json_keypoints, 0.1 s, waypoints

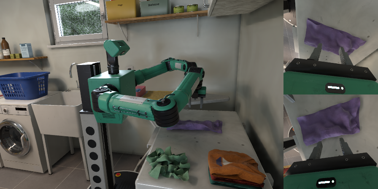R 566 -34 167, 1 27 -96, 99 -13 -3, 54. L 534 121 165, 0 -23 -97, 99 13 -3, 54. Base. Camera 528 -1168 551, -24 94 -26, 97 23 -6
{"right": {"points": [564.4, -66.5, 282.3, 529.0, -29.1, 167.8, 602.4, -38.6, 165.9]}, "left": {"points": [533.7, 148.6, 282.0, 570.3, 125.4, 164.2, 497.4, 116.1, 166.3]}, "base": [0.0, 0.0, 0.000]}

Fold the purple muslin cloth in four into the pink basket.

{"right": {"points": [549.0, -61.0, 286.0, 512.8, -26.7, 170.8, 586.8, -27.9, 170.9]}, "left": {"points": [546.4, 160.3, 283.3, 582.8, 129.9, 167.1, 509.3, 129.6, 167.4]}, "base": [0.0, 0.0, -0.001]}
